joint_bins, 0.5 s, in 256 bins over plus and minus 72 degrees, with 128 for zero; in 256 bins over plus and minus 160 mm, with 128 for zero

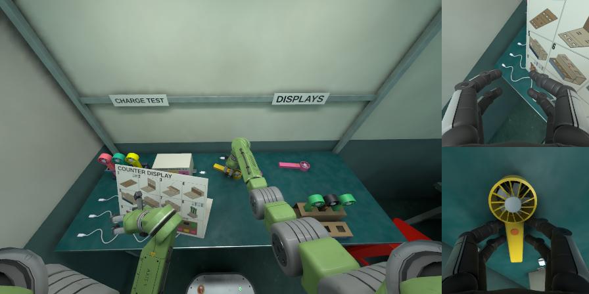R joints -9 42 3 48 42 -102 -112, 663 -59 20, 11 20 -97, -89 46 0, 33, tips 18 -24 146, 18 25 147, -18 25 147, -18 -25 147. L joints -17 -29 17 141 -5 -141 159, 321 339 210, 28 77 -58, 59 -61 -53, 45, tips 18 30 147, 18 -31 147, -18 -31 147, -18 31 147. Torso joints 724. Base. Camera 115 -1 774, 71 -1 -70, -2 -100 0

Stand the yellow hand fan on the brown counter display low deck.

128 128 128 128 128 128 128 18 128 149 119 128 99 113 128 99 113 128 157 113 128 128 128 128 128 128 128 90 128 128 128 128 128 128 128 128 128 128 128 128 128 128 128 128
